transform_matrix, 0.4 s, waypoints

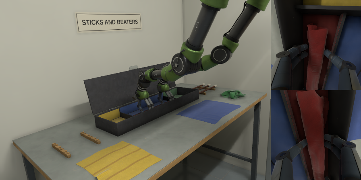R 614 -91 839, -21 0 -98, -98 0 21, 44, tips 0 -31 146, 12 29 147, -12 30 147. L 613 110 839, -21 0 -98, 98 0 -21, 43, tips 0 30 146, 12 -30 147, -12 -30 147. Base. Camera -289 1004 1295, 72 -65 -24, -68 -73 -8
right matrix: 0.002 -0.979 -0.206 0.614 -1.000 -0.002 0.000 -0.091 -0.001 0.206 -0.979 0.839; gripper: 0.044; thumb: 0.000 -0.031 0.146; index: 0.012 0.029 0.147; middle: -0.012 0.030 0.147
left matrix: -0.005 0.978 -0.207 0.613 1.000 0.004 -0.003 0.110 -0.002 -0.207 -0.978 0.839; gripper: 0.043; thumb: 0.000 0.030 0.146; index: 0.012 -0.030 0.147; middle: -0.012 -0.030 0.147
base: 0.000 0.000 0.000

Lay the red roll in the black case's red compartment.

right matrix: 0.002 -0.974 -0.225 0.616 -1.000 -0.001 -0.001 -0.091 0.001 0.225 -0.974 0.844; gripper: 0.046; thumb: 0.000 -0.032 0.146; index: 0.012 0.031 0.147; middle: -0.012 0.031 0.147
left matrix: -0.005 0.974 -0.227 0.615 1.000 0.004 -0.005 0.110 -0.004 -0.227 -0.974 0.844; gripper: 0.046; thumb: 0.000 0.033 0.145; index: 0.012 -0.031 0.147; middle: -0.012 -0.031 0.147
